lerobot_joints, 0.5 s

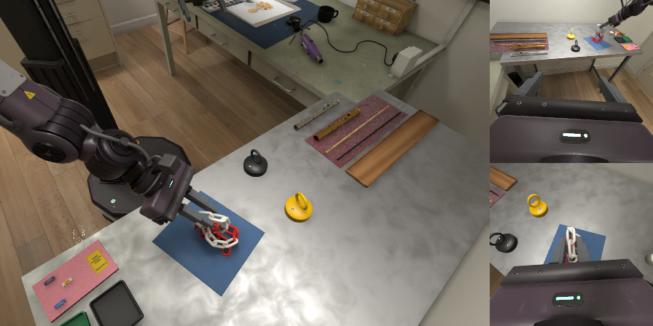R joints 40 88 -94 89 11 -9 -82, 461 -571 118, 72 -15 -68, -20 -98 0, 19. L joints 5 68 -46 123 -14 6 -138, 396 72 224, 39 -83 -40, -90 -43 1, 110. Torso joints 867. Camera 517 -811 598, 2 62 -79, 100 2 4
{"right_j1.pos": 40.1, "right_j2.pos": 88.3, "right_j3.pos": -94.4, "right_j4.pos": 89.1, "right_j5.pos": 11.0, "right_j6.pos": -9.5, "right_j7.pos": -82.0, "right_grip.pos": 17, "left_j1.pos": 5.0, "left_j2.pos": 67.9, "left_j3.pos": -45.8, "left_j4.pos": 122.6, "left_j5.pos": -14.0, "left_j6.pos": 5.8, "left_j7.pos": -137.8, "left_grip.pos": 100, "t1.pos": 867.3}

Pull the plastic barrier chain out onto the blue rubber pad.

{"right_j1.pos": 33.5, "right_j2.pos": 81.3, "right_j3.pos": -98.1, "right_j4.pos": 84.1, "right_j5.pos": 21.2, "right_j6.pos": -11.7, "right_j7.pos": -81.9, "right_grip.pos": 0, "left_j1.pos": 5.0, "left_j2.pos": 67.9, "left_j3.pos": -45.8, "left_j4.pos": 122.6, "left_j5.pos": -14.0, "left_j6.pos": 5.8, "left_j7.pos": -137.8, "left_grip.pos": 100, "t1.pos": 867.4}
